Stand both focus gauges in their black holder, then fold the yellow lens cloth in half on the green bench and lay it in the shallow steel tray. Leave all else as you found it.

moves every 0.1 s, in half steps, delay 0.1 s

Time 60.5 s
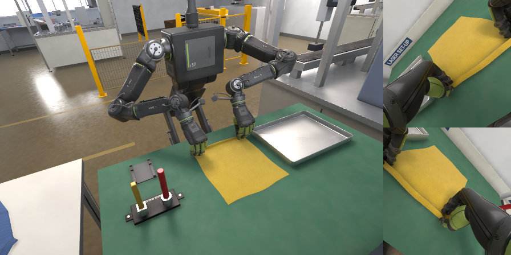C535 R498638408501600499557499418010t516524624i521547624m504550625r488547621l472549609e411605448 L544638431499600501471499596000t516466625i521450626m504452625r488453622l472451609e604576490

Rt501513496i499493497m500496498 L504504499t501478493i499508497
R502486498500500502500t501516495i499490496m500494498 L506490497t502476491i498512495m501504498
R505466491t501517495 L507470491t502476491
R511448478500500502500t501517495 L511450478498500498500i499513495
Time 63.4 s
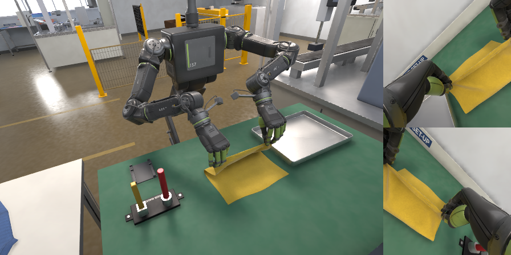C535 R516620371508599489557486419000t516535623i522547625m504545625r488547621l472549609e435599432 L562620394504599487471514595000t515459625i519448626m504452625r488453622l472451609e601566484

R519540463493500495500 L521542464
R514540474493500497500 L516542473494500499500
R511538480 L513538478494500499500
R508536485496500499500 L510536484496500499500
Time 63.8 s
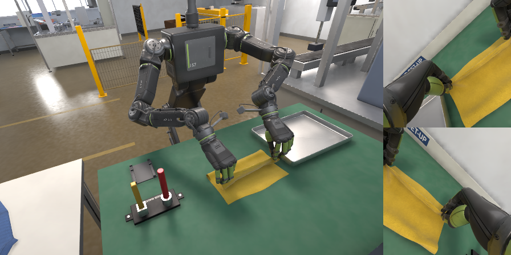C535 R520628362511598485556481419000t516535623i522547625m504545625r488547621l472549609e440601432 L566629385505598483471518594000t515459625i519448626m504452625r488453622l472451609e597571482

R508530487 L508530489496500499500
R505516493498500498500 L505516493
L502504500
R498498502
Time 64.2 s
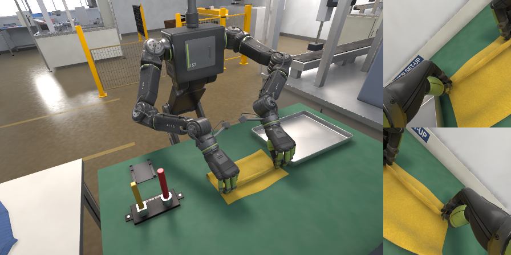C535 R522635359512598484556480420000t516535623i522547625m504545625r488547621l472549609e443603433 L568636382506598480471521594000t515459625i519448626m504452625r488453622l472451609e594575481

hold
hold
Rt501513496i498495498m500501499r499504501l499504501 Lt502483493i501510496m501500499r499496500l499496501
Rt500501499i500509501m500514501r499511501l498511502 Lt501500498i502494501m500489501r500490500l498489501
